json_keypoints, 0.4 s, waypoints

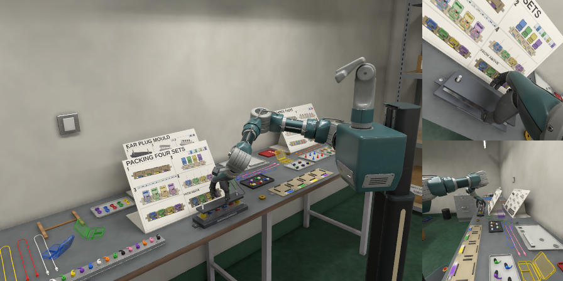R 582 -73 81, 0 -1 -100, 60 -80 1, 66, tips 15 7 124, 24 87 125, 6 87 125, -10 40 65, -22 40 58. Base. Camera 612 1103 668, 0 -96 -27, -100 2 -5
{"arm": {"points": [581.3, -72.5, 201.4, 556.0, -39.2, 81.0, 607.1, -107.8, 81.7], "thumb": [15.3, 6.6, 124.3], "index": [23.8, 87.0, 125.4], "middle": [6.3, 87.3, 125.3], "ring": [-9.7, 39.9, 65.2], "little": [-21.6, 39.6, 58.1]}, "base": [0.0, 0.0, 0.000]}

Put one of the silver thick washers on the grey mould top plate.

{"arm": {"points": [580.1, -72.5, 248.6, 554.4, -38.7, 128.3, 606.2, -108.3, 128.9], "thumb": [15.2, 6.7, 124.4], "index": [23.8, 87.0, 124.8], "middle": [6.2, 87.2, 125.4], "ring": [-9.7, 40.0, 66.2], "little": [-20.7, 38.6, 59.9]}, "base": [-0.1, -0.2, 0.000]}
